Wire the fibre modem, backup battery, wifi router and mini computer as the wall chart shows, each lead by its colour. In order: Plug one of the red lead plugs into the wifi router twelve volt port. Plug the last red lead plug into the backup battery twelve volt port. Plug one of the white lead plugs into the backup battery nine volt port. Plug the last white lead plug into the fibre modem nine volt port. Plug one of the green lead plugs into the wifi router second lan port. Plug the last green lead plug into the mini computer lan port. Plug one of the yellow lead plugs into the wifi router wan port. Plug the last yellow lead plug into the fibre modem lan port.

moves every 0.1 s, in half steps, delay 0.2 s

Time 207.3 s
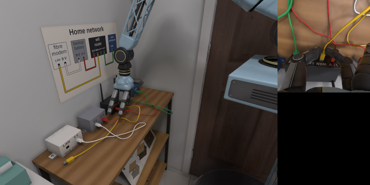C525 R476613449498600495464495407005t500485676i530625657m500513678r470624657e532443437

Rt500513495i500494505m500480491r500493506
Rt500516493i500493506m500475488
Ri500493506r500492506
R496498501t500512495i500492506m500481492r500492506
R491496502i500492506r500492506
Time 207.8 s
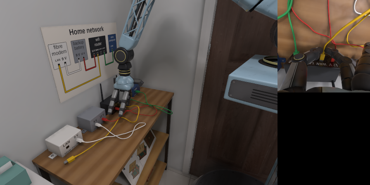C525 R476613449498600495463495407001t500487676i530620661m500511677r470619661e532443437

R485496505i500492506m500480491r500492505
R482496507t500515493i500492505m500476488r500492505
R479498510t500518491i500494504m500472485r500492505
R477498510t500521489i500498501m500468482r500492505
R477498510t500524488i500497502m500464479r500492505
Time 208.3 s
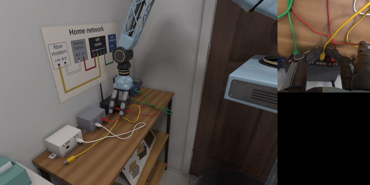C525 R476612449498600495463495407001t500486676i530609669m500511678r470608669e532443437

R480496507501500502500t500526486m500461476r500494503
hold
Ri500499500
Rr500498501
Rr500497501
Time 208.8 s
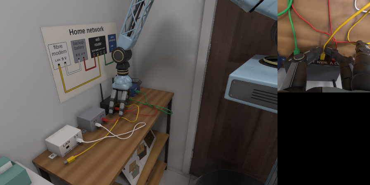C525 R475612450499600495463495407000t500487675i530604673m500510677r470598675e531444437

Ri500497501
R483496504i500495502
R490496501
R496496498i500495502
R499496496i500496502
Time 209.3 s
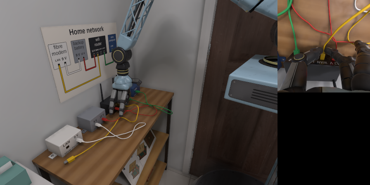C525 R475613450499600495463495407000t500487675i530599674m500510677r470594676e531444437

R502496496
R502496496
hold
R500498497
hold
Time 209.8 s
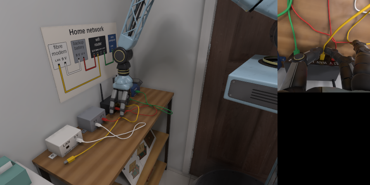C525 R475612449498600495463495407000t500487675i530595676m500510677r470594676e532443436

Rm500461476
Rt500521489i500504498m500468481r500505498
R499498498t500507495i500517491m500487492r500516491
Rt500493500i500517491m500507500r500522487
Rt500490501i500520487m500512501r500516490
Rt500489501i500514490m500514501r500515489
Ri500511491m500509501r500511491
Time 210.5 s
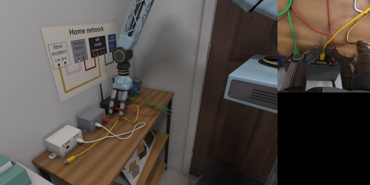C525 R475612449498600495463495407002t500485675i530608670m500511677r470607670e532443436

Rt500497500i500508493m500503500r500509493
hold
R506482495m500499500
R514460485e520464480
R502448451498498504500e520454465
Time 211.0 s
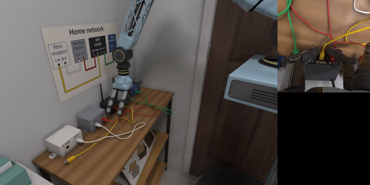C525 R475612449498600495463495407024t500475676i530624657m500523678r470625657e532443436

R481456411498496510500
R456470382498496513500
R447482374496494514500
R444490374495494515500
R442496375493492519500
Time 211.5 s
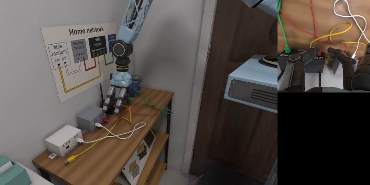C525 R472603434492600494465492407023t500475676i530625657m500522678r470625657e535434427

R441498377494492521500
R441498377493490522500
R439500378493490522500
R439502378493490522500
R436508381494490521500
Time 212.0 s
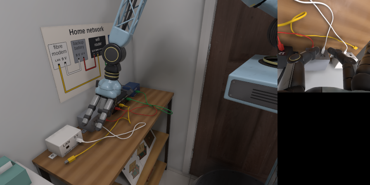C525 R456601403478597489473484405023t500475676i530625657m500522678r470625657e530435416

R429514384494492518500
R431520399495494512500
R435522413495496510500
R449518435497496508500
R461514452498498507500
